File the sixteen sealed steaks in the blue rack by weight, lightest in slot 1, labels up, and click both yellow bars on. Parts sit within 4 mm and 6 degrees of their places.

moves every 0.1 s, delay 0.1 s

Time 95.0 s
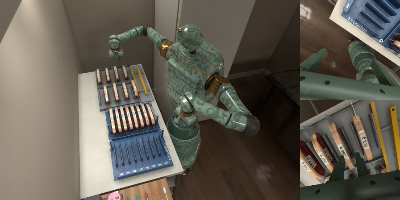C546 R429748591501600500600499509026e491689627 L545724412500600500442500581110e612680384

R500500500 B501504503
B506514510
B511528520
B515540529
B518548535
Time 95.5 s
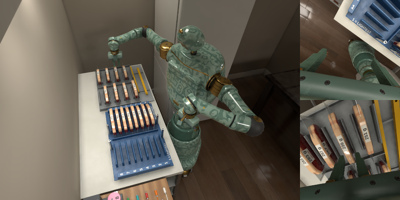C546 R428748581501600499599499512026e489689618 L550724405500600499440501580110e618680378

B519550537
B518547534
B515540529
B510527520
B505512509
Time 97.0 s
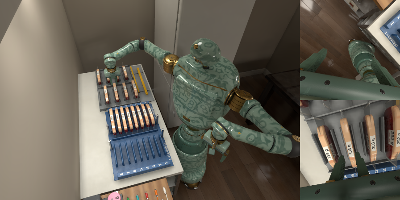C546 R430748528501600500596499527026e485689575 L576724373500600500429500570110e646680357

R500511500
R500517500
R501521500
R501517500
R501510500
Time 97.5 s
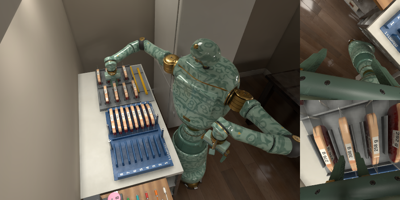C546 R430755528501600500596499527026e484689575 L576724373500600500429500570110e646680357

R500504500
R500501500
hold
hold
R500505501501500500500
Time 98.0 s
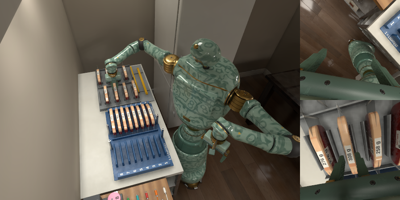C546 R430758528501600500596499527026e484690575 L576724373500600500429500570110e646680357

R500511501
R500517501
R500520501
R500516500
R500510500
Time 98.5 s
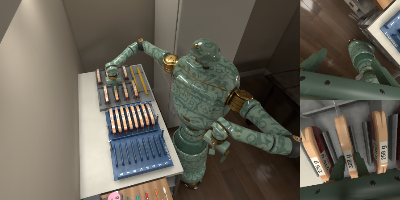C546 R430766529501600501596499526026e482690574 L576724373500600500429500570110e646680357

hold
hold
hold
R500499500500500500492
hold
R500500500
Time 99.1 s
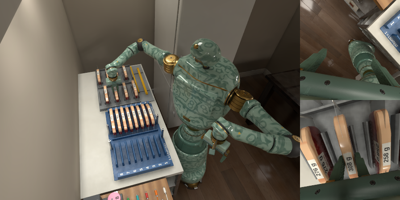C546 R430767529501600501596499527021e482690573 L576724373500600500429500570110e646680357

hold
R500495500500500500495
R500487500
R501473500
R501456500
R501449499e505498504
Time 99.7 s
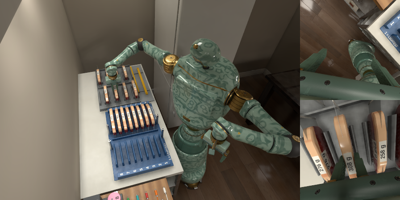C546 R430761529501600501596499527022e483689574 L576724373500600500429500570110e646680357

R501450495e501500501
R502457484
R504468468
R506480455
R507491448
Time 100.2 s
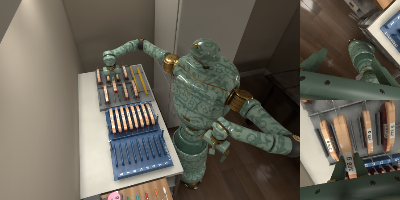C546 R431738521501600501596499526022e481688572 L576724373500600500429500570110e646680357

R508497446
R508499446
R508499446
R508499446
R508499446
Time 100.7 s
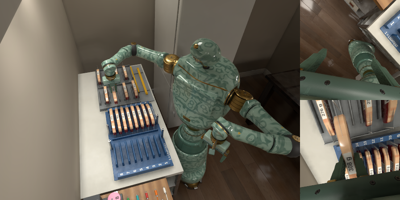C546 R436736492501600501596498527022e467690555 L576724373500600500429500570110e646680357

R507499446
R507498446
R507498447
R507499447
R507499446
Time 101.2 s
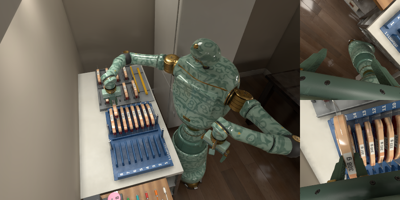C546 R441736462502600501596498527022e457692530 L576724373500600500429500570110e646680357

R507499446
R507498446
R507498446
R507499447
R507499447
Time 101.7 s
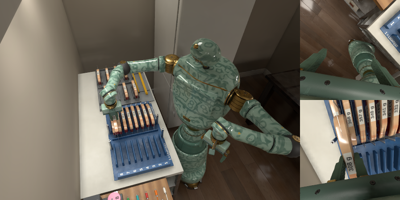C546 R445736431502600502596498527022e456691501 L576724373500600500429501570110e646680357

R507499447
R507504448
R506511452
R504521463
R501531479
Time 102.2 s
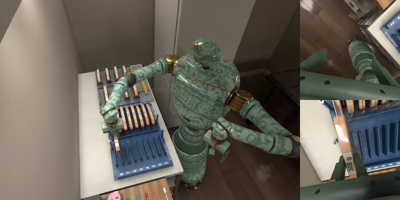C546 R450739402502600501596498526022e468690471 L576724373500600500429500570110e646680357

R499532492
R498524499
R498513501
hold
R500499501
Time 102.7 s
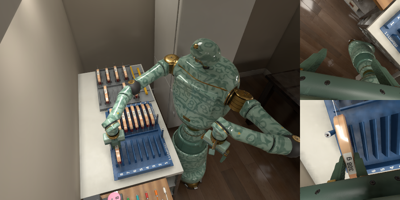C546 R451754396501600501596498527022e474697464 L576724373500600500429500570110e646680357

hold
hold
hold
R500507502
R499517502
R499525501
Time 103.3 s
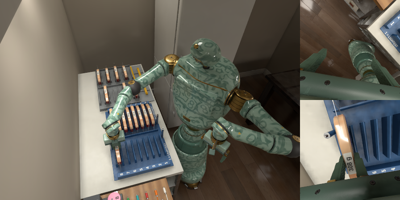C546 R451757397501600501596498527022e474698465 L576724373500600500429500570110e647680357

R500528500
R501522500
R501512501
R500504501
R500500501
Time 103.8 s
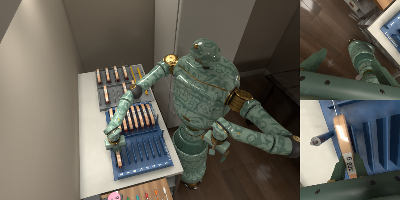C546 R450768397501600501596499527022e476705463 L576724373500600500429500570110e647680357

hold
hold
R500501500499501500510
R500501500499501500504
R500500501500500500500
hold
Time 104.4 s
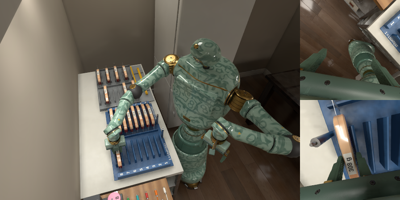C546 R450768397501600500597499526026e475705464 L576724373500600500429500570110e647680357

R501495500
R501487500
R500475502
R500463504
R499462514
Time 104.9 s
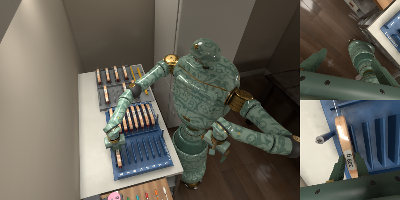C546 R450763397501600500597499526026e474702465 L576724373500600500429500570110e647680357

R497469529e476490534
R495481543
R493491550
R494497553
R495499554
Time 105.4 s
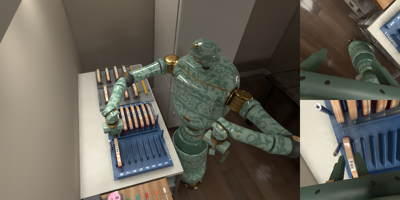C546 R448749414501600500597500526026e461697485 L576724373500600500429500570110e647680357

R494500554
R494501554
R494501554
R494500554
R494500553
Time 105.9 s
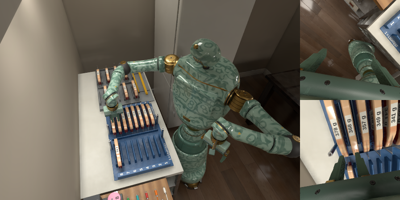C546 R444748443501600500597499526026e455697514 L576724373500600500429500570110e647680357

R494500554
R494500554
R494500553
R494500553
R494500554
